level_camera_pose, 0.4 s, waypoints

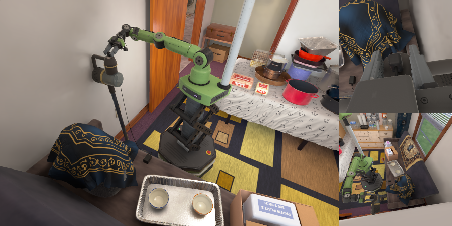R -363 515 1188, -40 44 -80, -89 1 45, 42. Camera 1133, 5 64 77, 100 -7 0
R409629547460544420411501545042

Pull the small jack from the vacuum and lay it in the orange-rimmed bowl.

R409629547459544420411500546002
